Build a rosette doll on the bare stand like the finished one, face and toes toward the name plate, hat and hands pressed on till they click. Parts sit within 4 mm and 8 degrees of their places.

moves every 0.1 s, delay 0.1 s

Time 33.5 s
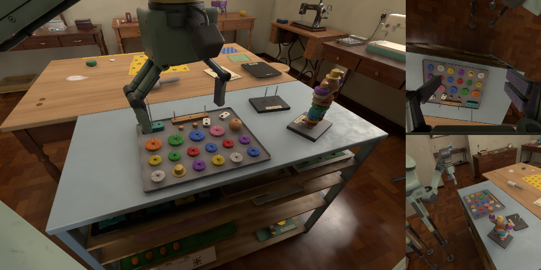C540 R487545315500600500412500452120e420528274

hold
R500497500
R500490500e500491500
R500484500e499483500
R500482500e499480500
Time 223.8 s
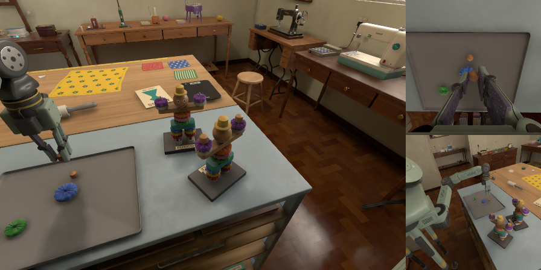C540 R409586338499600500595501531019e402549250

R558470503
R560470505
R559472508
R558474513
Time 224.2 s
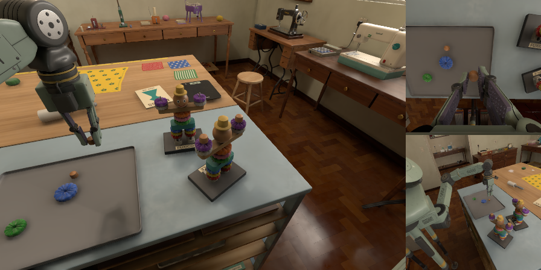C540 R432575340499600500595501531019e408539257

R558477519
R558478525e517494545
R556481530e520499552
R552485535
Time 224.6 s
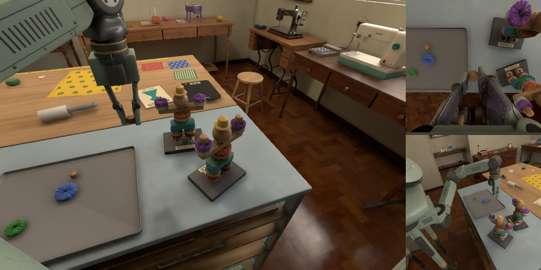C540 R456565350500600499595501531019e416534275

R550487540e534494550
R549489544e537503554
R547493547e542504553
R545496547e546502546
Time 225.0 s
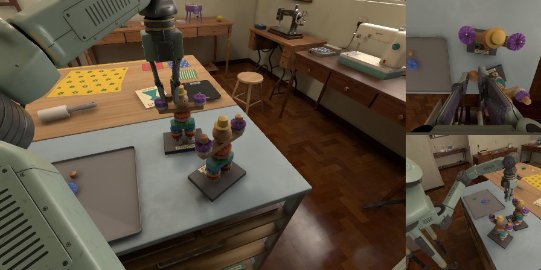C540 R477560368500600499595500531019e433533298

R543500543
R536505537
R524511527
R512514516
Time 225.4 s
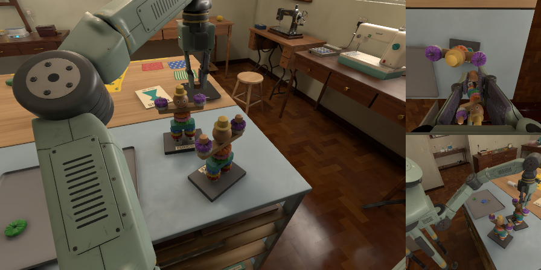C540 R493562383500600499595501532019e450535312

R504510507
hold
hold
hold
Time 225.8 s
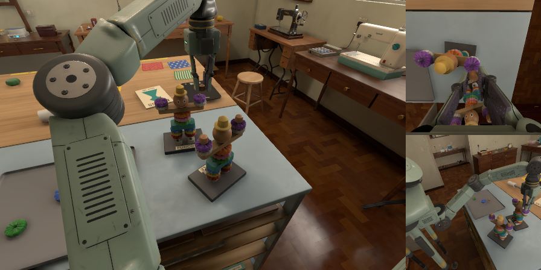C540 R494565385500600500595500531019e451536313

hold
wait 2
R496503505
R494506509
R496507507
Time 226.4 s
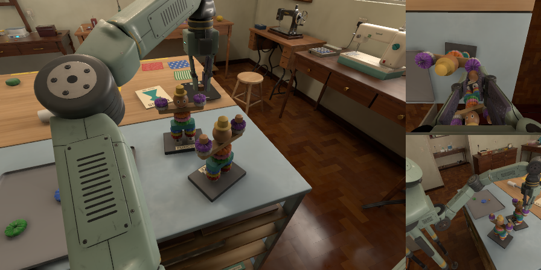C540 R493566387500600500595500532019e451537314

R499507502
R500507499
R500507500
R500507501
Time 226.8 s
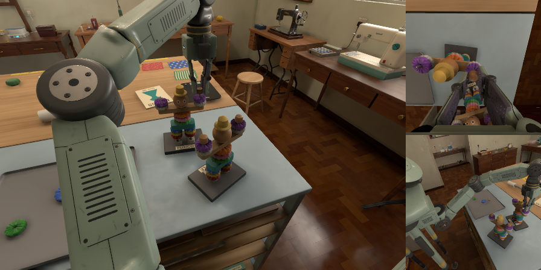C540 R492569388500600500595500531019e450538314

R500507500
R500507499
R499506500
R499507500
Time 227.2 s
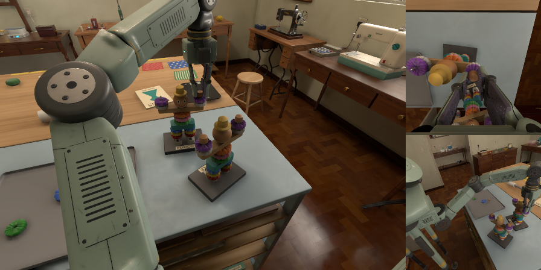C540 R492571388500600500595500531019e449539314

R499507500
R499508500
R498509501
hold
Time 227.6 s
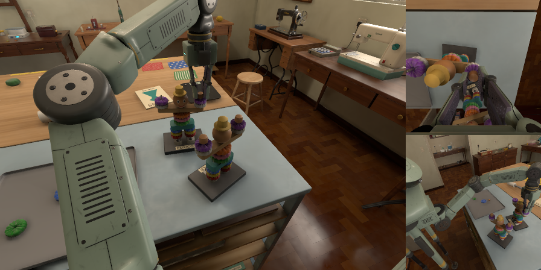C540 R493573388500600501595500531020e448540314

hold
R498504500
R498501500
R498499500
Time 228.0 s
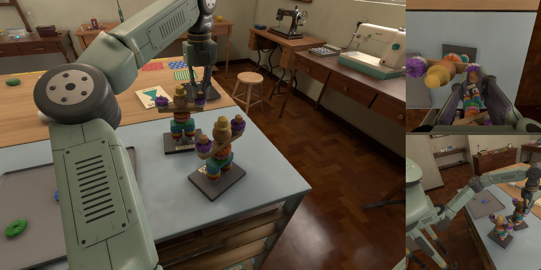C540 R493572388500600500595500531019e449540314

R498497500
R499498500
hold
hold
hold
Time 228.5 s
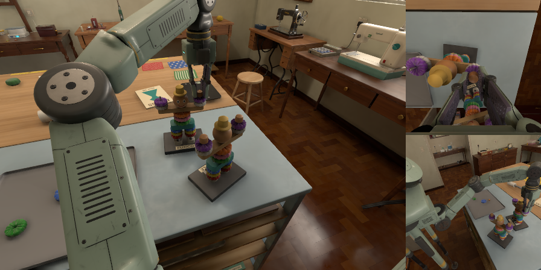C540 R492571387500600500595500531019e449539314

hold
R500499500500500500511
hold
hold
R500500500
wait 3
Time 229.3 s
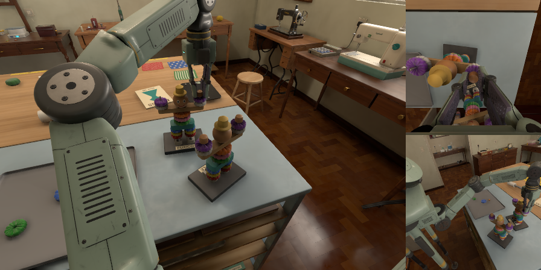C540 R492571388500600500595500531022e449539314

hold
R500492500
R499477499
R492465496
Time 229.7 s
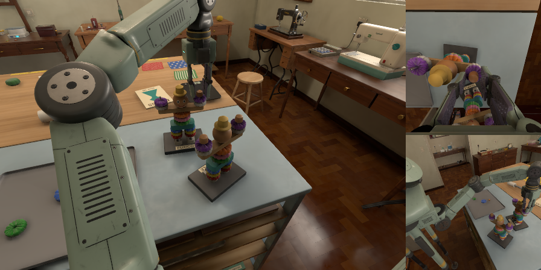C540 R492567387500600500595500532030e451538314

R480461490
R466469484
R451483477
R444500474
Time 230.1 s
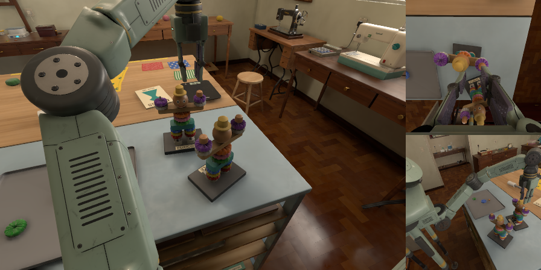C540 R478554381500600500595500531030e445532306

R441511473
R442518473
R444522473
R445526474
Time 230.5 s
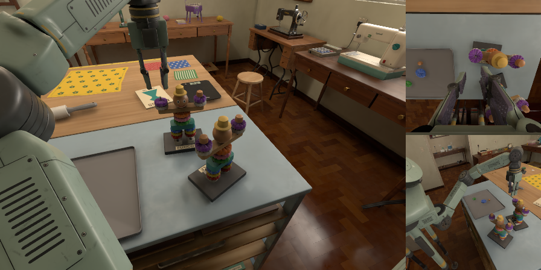C540 R457560371500600500595500531030e425535291

R447528475
R449529476
R448533475
R449535476
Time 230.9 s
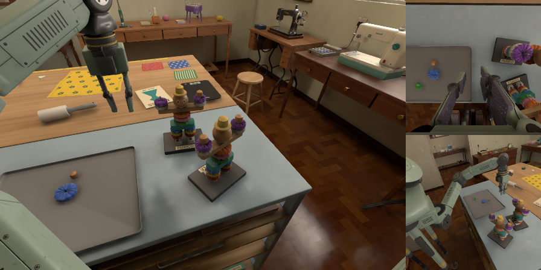C540 R434572360500600500595500531030e411543275

R451536477e478525469
R453537478e480527469
R454539478
R456539479e488515470
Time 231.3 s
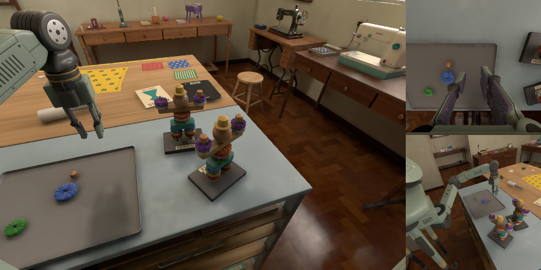C540 R413588350500600500595500531030e403554262

R461536482e493506473
R469530485e495506480
R480523490
R490515496
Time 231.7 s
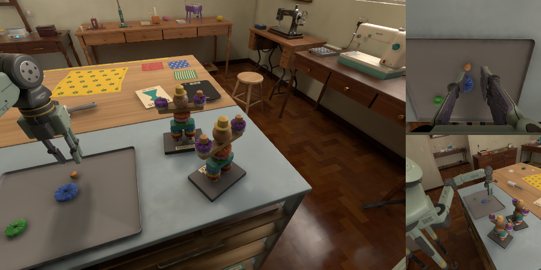C540 R397603342500600500595500531030e400558253

R497507499
hold
hold
hold
